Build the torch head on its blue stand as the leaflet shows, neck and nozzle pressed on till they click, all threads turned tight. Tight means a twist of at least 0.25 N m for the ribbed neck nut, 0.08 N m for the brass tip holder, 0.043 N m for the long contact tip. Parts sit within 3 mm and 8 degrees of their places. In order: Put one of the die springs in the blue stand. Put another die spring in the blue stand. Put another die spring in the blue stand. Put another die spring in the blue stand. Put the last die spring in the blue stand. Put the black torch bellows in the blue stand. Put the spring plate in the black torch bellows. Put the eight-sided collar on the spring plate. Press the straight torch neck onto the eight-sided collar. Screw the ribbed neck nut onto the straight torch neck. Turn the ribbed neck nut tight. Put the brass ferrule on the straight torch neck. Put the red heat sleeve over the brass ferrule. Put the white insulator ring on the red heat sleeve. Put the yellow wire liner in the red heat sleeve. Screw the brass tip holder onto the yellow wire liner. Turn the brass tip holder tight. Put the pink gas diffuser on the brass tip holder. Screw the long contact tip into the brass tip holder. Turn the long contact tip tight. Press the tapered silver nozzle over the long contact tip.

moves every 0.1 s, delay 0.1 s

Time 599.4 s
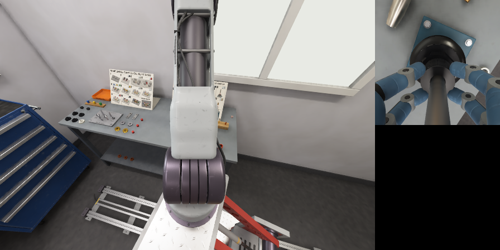C546 R504650397500600500517500401029t519478646i518523647m482520646r482480646e504500360

R500500500500487500500t500496500i500503500m500503500r500496500
R501500500500473499500t500496500m500504500
R501500500500459499500i500502500m500503500
R500500500500449500500t500501500i500501500
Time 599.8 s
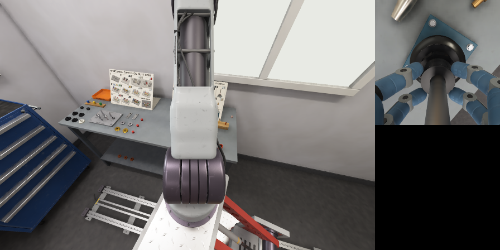C546 R504650397500600500537500407035t519474646i518525646m482523646r482477646e504500360

R500500499500444500500t500501500m500502500r500498500
R500500499500442500500t499500500i500501500m500502500
R500500500500442500500r500498500
R501500500500442500500t499498500m500502500
